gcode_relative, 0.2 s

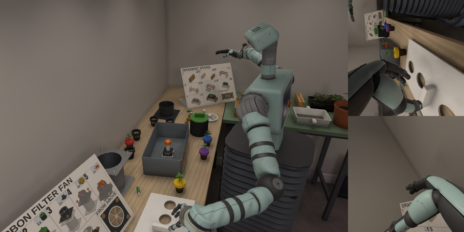R 441 -479 389, 62 77 -15, 78 -62 5, 81, tips 13 -10 103, 18 89 104, 3 90 105. L 168 643 80, 61 18 -77, -28 96 0, 46, tips 13 -10 104, 21 -68 105, 6 -69 105. Base. Camera -148 1176 829, 44 -76 -47, -87 -50 -1

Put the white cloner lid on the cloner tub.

T2 G91 G1 X3.2 Y0.4 Z-3.2 A0.0 B0.0 C0.0 S40.5
T2 M100 (thumb) 0.1 -5.7 0.0
T2 M100 (index) -1.0 5.0 0.0
T2 M100 (middle) 0.0 4.8 0.0
